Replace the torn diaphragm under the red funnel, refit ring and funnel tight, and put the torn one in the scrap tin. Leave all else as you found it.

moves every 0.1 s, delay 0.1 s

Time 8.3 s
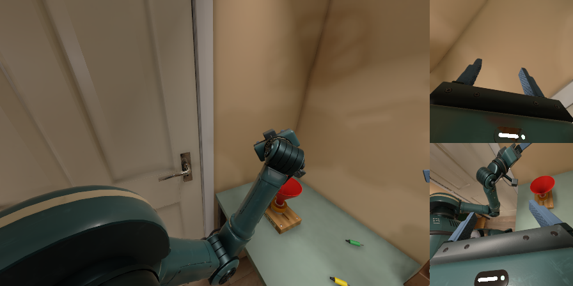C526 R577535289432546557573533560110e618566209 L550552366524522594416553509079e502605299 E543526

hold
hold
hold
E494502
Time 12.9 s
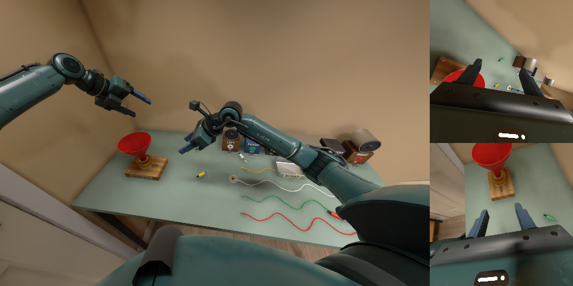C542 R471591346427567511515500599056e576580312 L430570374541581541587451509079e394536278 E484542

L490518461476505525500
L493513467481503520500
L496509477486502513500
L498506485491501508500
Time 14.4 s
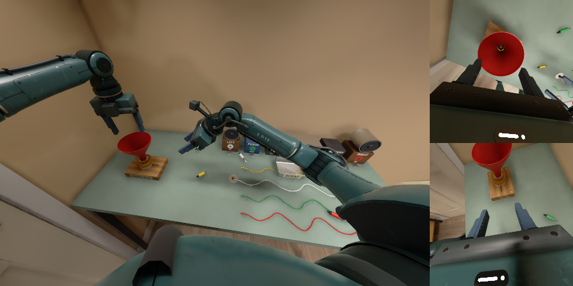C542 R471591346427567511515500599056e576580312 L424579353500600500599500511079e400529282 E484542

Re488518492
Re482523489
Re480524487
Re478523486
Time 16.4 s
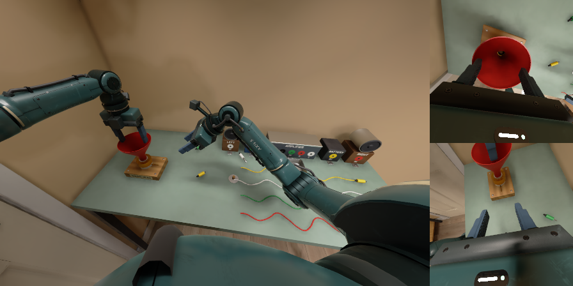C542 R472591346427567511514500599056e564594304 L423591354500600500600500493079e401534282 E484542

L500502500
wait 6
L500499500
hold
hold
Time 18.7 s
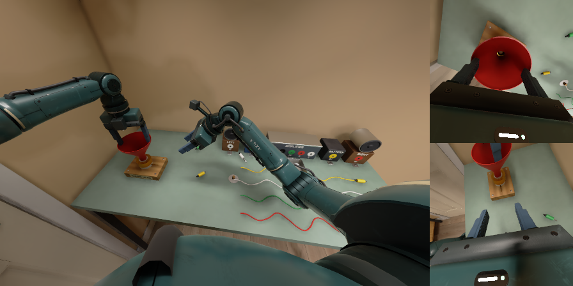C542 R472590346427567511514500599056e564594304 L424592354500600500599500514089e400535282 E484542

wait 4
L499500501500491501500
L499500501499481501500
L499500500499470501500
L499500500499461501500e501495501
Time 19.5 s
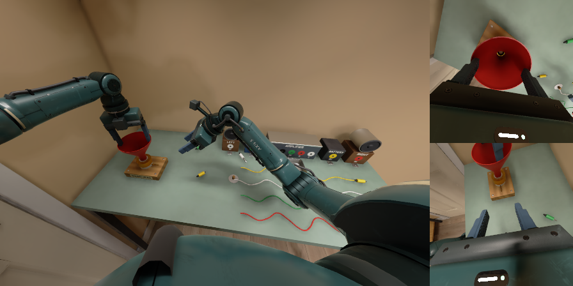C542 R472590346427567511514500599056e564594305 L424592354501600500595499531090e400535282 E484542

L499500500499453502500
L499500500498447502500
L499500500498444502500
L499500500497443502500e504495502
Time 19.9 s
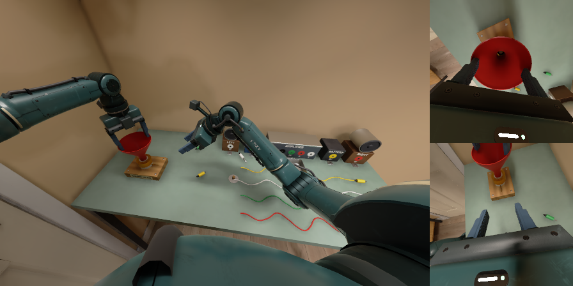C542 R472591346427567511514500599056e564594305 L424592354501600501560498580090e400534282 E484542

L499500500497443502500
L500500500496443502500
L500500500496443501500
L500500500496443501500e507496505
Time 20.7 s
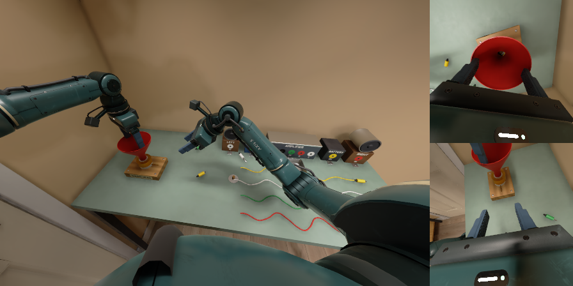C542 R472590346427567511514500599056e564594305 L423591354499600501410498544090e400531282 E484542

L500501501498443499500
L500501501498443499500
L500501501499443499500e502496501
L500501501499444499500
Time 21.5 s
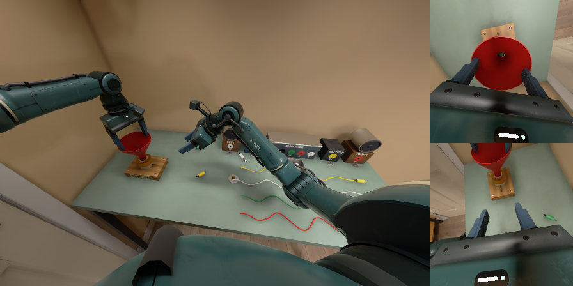C542 R472591346427567511514500599056e564594305 L424591354500600500455500411090e401529282 E484542

L500501501498443501500
L500501501498444501500e505495503
L500501501498449500500
L500501501498457500500
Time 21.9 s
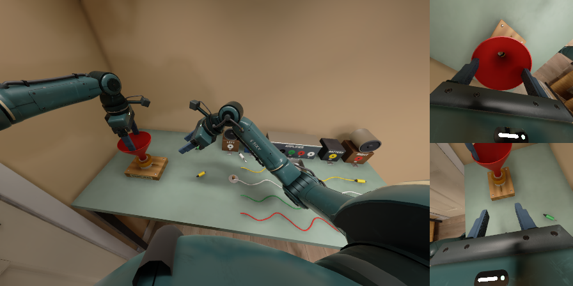C542 R472590346427567511514500599056e564594305 L423591354500600501544501410090e401527282 E484542

L500501501498474500500
hold
hold
L500501501498500499500
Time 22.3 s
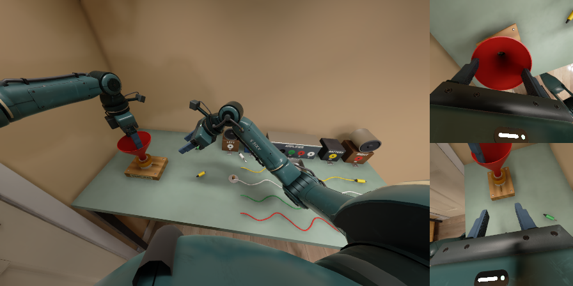C542 R472590346427567511514500599056e564594305 L423591354499600501569502428090e402526282 E484542

hold
hold
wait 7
L500501501499500499490
hold
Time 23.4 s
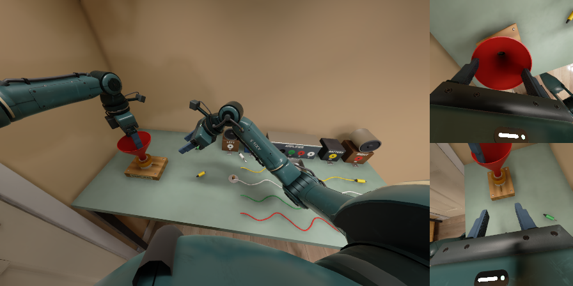C542 R472590346427567511514500599056e564594305 L423591354499600501569501428090e402526282 E484542

hold
hold
L501500499499502499500
L501500499500516499500
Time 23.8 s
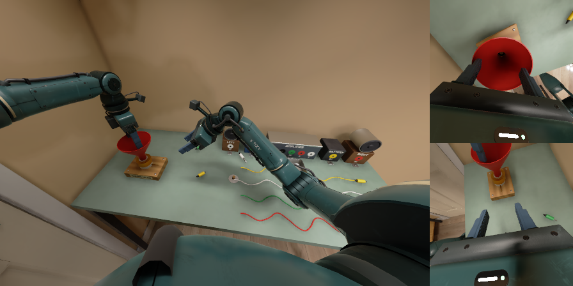C542 R472591346427567511514500599056e564594304 L423591354500600500569500428080e402527283 E484542

L500500500500532500500e501499500
L500500500501545500500
L500499500501552499500
L499501499501555499500
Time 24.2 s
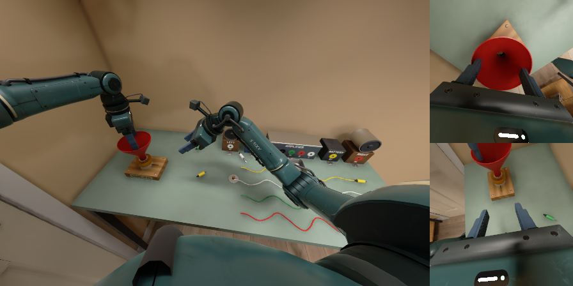C542 R472591346427567511514500599056e564594304 L424591354500600500535500406080e402527283 E484542

L499500500501556499500e500501501
L500500500501556499500
R500500500 L501499501501556500500
L500500500501556500500
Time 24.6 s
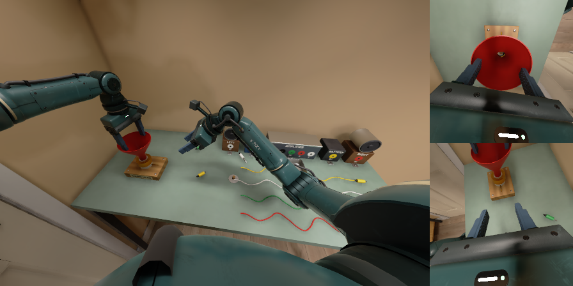C542 R472591346427567511514500599056e564594304 L423591354500600500447500415080e401529282 E484542

L500501500501556499500e500502501
L499500500501556499500
L500499500501556500500
L500500500501556500500
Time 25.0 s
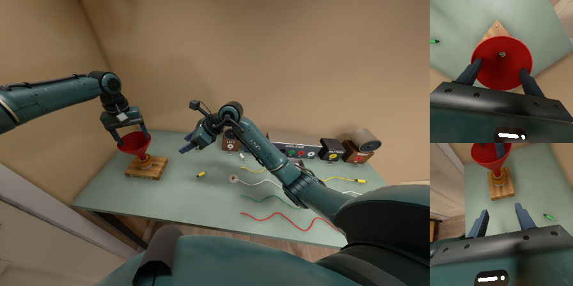C542 R471591346427567511514500599056e564594304 L423591354500600500402500481080e401531282 E484542

L500501500500555499500e500502499
L499501500500555499500
L500499500501556499500
L500500500501556499500e500501500
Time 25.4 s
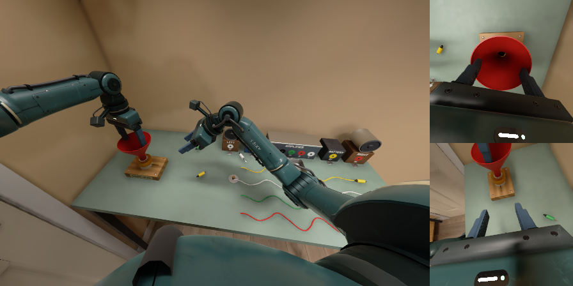C542 R471591346427567511514500599056e564594304 L423591354500600500413500550080e401532283 E484542

L500500500501556499500
L500500500501556499500
L500500500501556500500e499503499
L500500500501556500500
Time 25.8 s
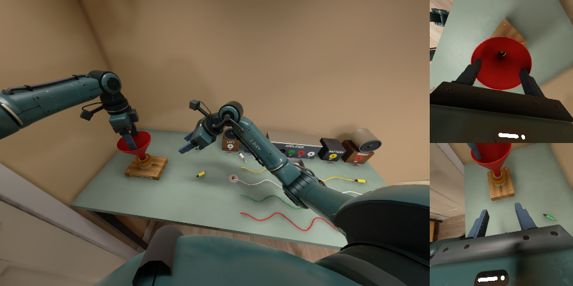C542 R471590346427567511514500599056e564594304 L423591354500600500477501597080e401533282 E484542

L501500500501556499500e500500500
L500501500501556499500
L499500500501556499500
L500500500501555499500e500500500
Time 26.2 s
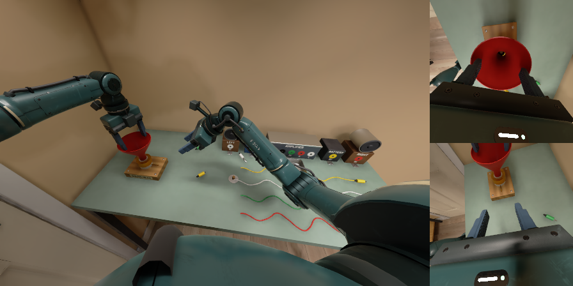C542 R471591346427567511514500599056e564594304 L424592354500600500564500577080e400534282 E484542

L500500500501555499500
L500499500501551499500
L500500500501544499500
L500500500501527500500
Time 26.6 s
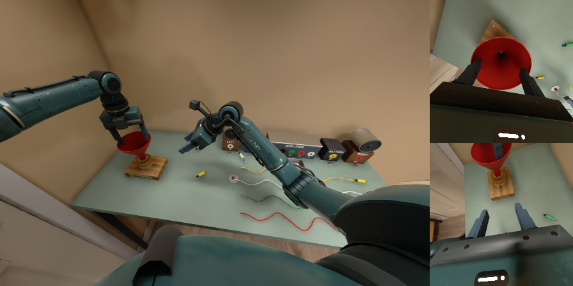C542 R472590346427567511514500599056e564594304 L423591354500600500599500511080e400535282 E484542

hold
hold
L500500500500500500500
hold
L500500500500500500515
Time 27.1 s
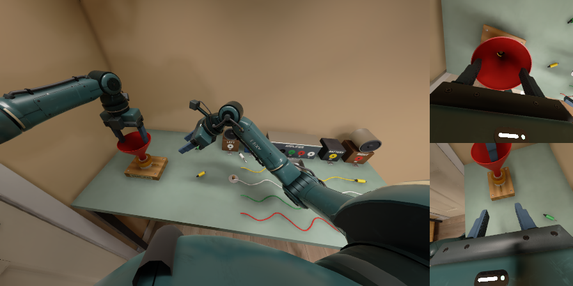C542 R471590346427567511514500599056e564594304 L424591354500600500600500495080e400535282 E484542

L500500500500499500500
hold
L499500500500498500500
L499500500500496500500
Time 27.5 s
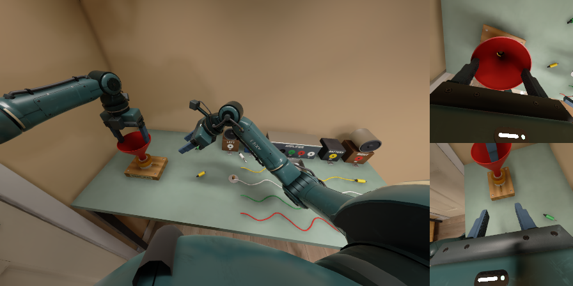C542 R471590346427567511514500599056e564594304 L424591354500600500600500495090e400535282 E484542

L499500500500494500500
L499500500499491500500
L499500500499479500500e502496502
L499500500499465501500
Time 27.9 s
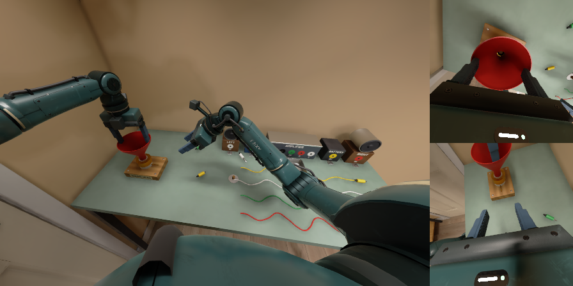C542 R471590346427567511514500599056e564594305 L424591354500600500600500507090e400534282 E484542

L499500500499453501500
L499500500499446501500
L499500500498443501500e502496501
L500500500498443501500
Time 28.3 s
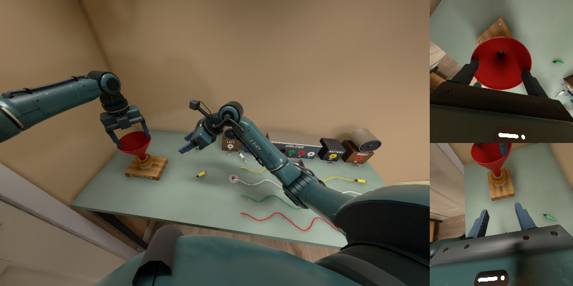C542 R471590346427567511514500599056e564594305 L424591354501600501571499570090e400534282 E484542

L500500500498443502500
L500500500497443502500e504497502
L500500500497443502500
L500500500496443501500
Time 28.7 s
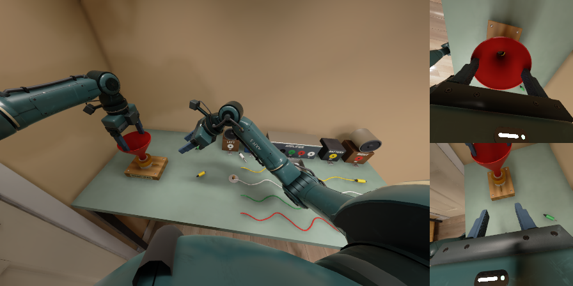C542 R471590346427567511514500599056e564594305 L424591354501600502496498600089e400533282 E484542

L500500500496443501500e506495503
L500500500496443500500
L500501500497443500500
L500501501497442500500
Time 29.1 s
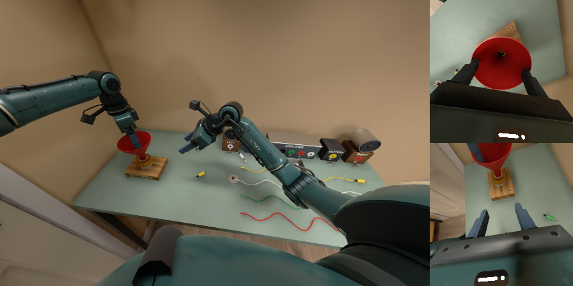C542 R471591346427567511514500599056e564594305 L423591354500600502423499564090e400531282 E484542

L500501501497442500500e505498503
L500501501498443499500
L500501501498443499500e503495501
L500501501498443499500
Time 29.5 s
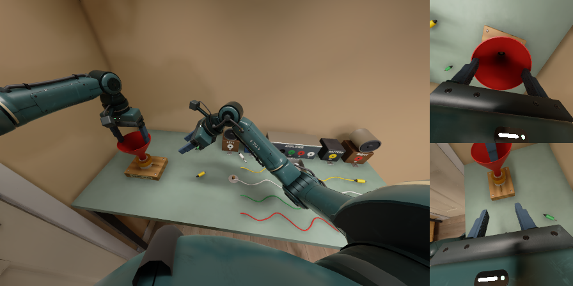C542 R471591346427567511514500599056e564594305 L423591354499600501401499485090e401530282 E484542

L500501501499443500500
L500501501499443500500
L500501501499443500500e502496501
L500501501499443501500
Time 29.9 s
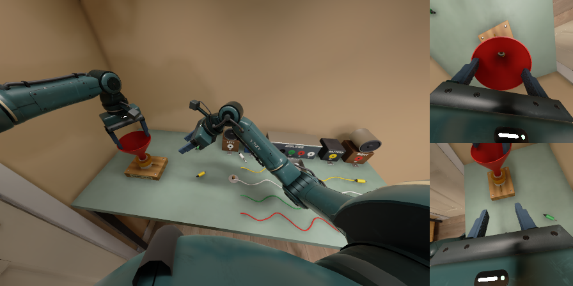C542 R471591346427567511514500599056e564594305 L424591354500600500445500417090e401529282 E484542

L500501501498443501500
L499501501498443501500
L500501500498448501500e504495502
L500501500498455501500
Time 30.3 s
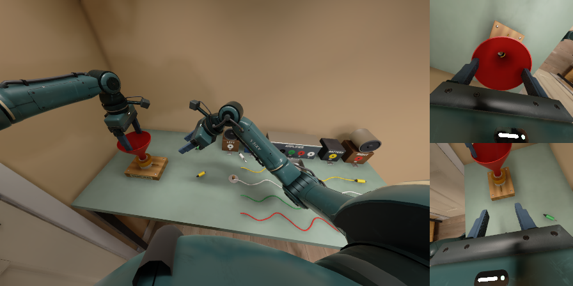C542 R471591346427567511514500599056e564594305 L424590354500600501524501403090e401527282 E484542

L500501500497472500500
hold
L500501500498498500500
hold
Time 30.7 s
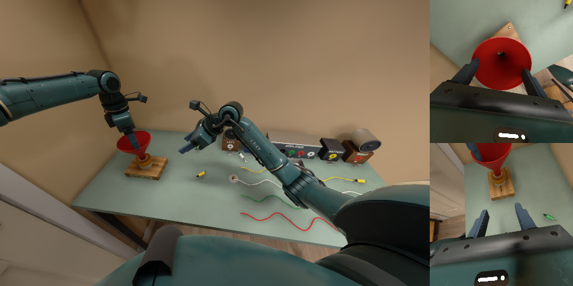C542 R471590346427567511514500599056e564594305 L423590354500600501555501416090e401526282 E484542

hold
L500501501498501500490
hold
hold
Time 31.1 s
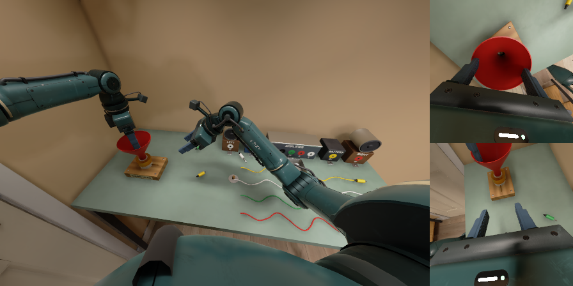C542 R471590346427567511514500599056e564594305 L423590354499600501555501416084e402526282 E484542

hold
L501500499500502499500
L500500499500515499500
L500500500500531500500
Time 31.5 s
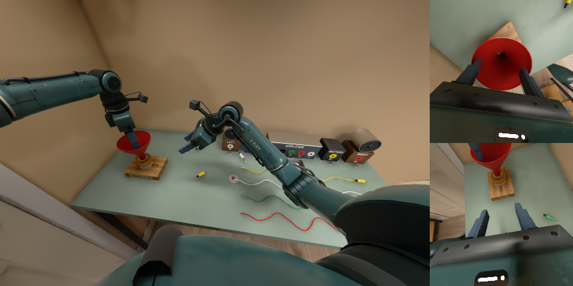C542 R471590346427567511514500599056e564594305 L424590354500600500552500415080e402527282 E484542

L500500500500544500500e501502501
L500500500501551499500
L500500500501553499500
L500500500501554499500e499503500
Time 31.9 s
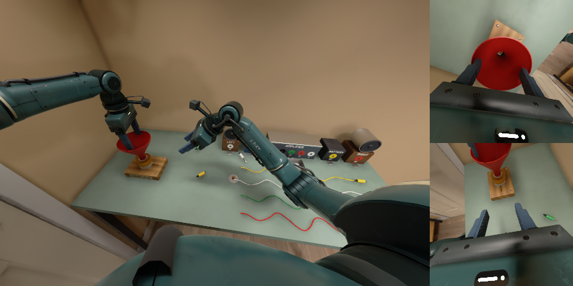C542 R471591346427567511514500599056e564594304 L424591354500600500499500400080e402528282 E484542

L500500500501554499500
L499500500501554499500e499502500
L499501500501554499500
L500500500501554500500
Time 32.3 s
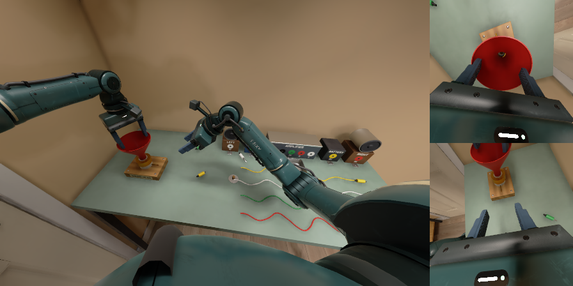C542 R471591346427567511514500599056e564594304 L424591354500600500428500431080e401530282 E484542

L500500500501554500500e500501500
L500500500501554499500
L500500500501554499500
L500500500501554500500e500503501
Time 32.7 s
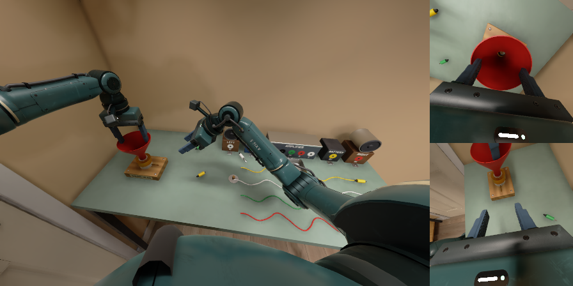C542 R471591346427567511514500599056e564594304 L424591354500600500401500513080e401531282 E484542

L500500500501554500500
L500500500501555499500e501499502
L500500500500555499500
L500499500501554500500
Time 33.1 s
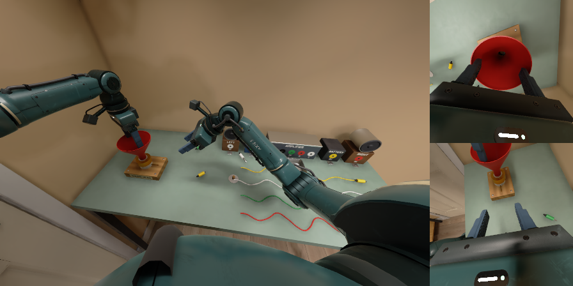C542 R471591346427567511514500599056e564594304 L423591354500600500440500580080e401532282 E484542

L500501500501554499500
L499500500501554499500e499501499
L500500500501554499500
L501500500501554500500
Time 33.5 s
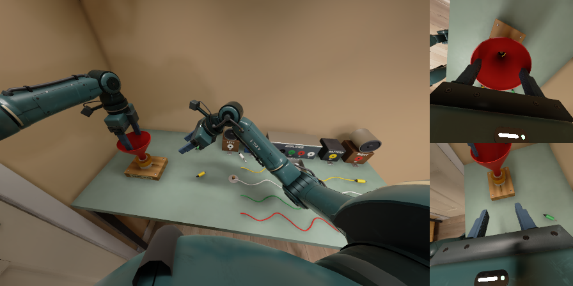C542 R472591346427567511514500599056e564594304 L423591354500600500505500600080e401533282 E484542

L500501500501554500500
L500500500501554499500e500501501
L500500500501549499500
L500499500501542499500
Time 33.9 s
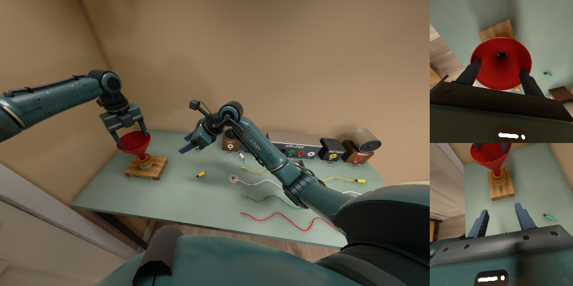C542 R471591346427567511514500599056e564594304 L424591354500600500575500567080e401534282 E484542

L500500500500526500500
L500500500500510500500
hold
hold
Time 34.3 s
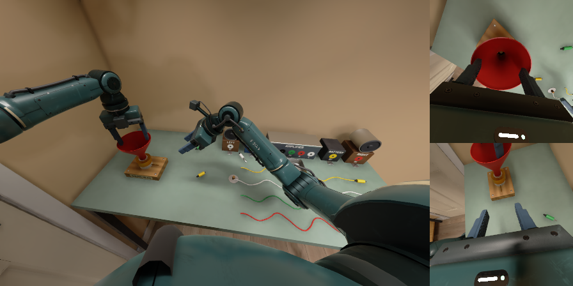C542 R471591346427567511514500599056e564594304 L424591354500600500595500532080e401534283 E484542

L499500500500499500515
L500500500500498500500
L500500500500498500500
L500500500500497500500
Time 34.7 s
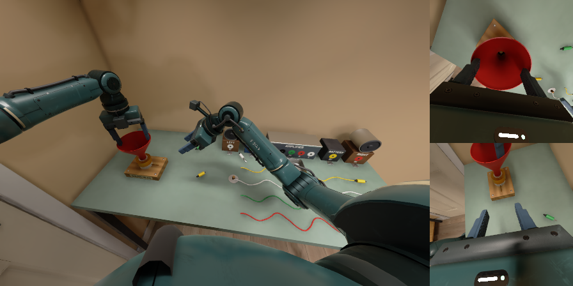C542 R471591346427567511514500599056e564594304 L424591354500600500594500533088e400535282 E484542

L500500500500494500500
L500500500500489500500e500495499
L500500500500477500500
L500500500499464501500
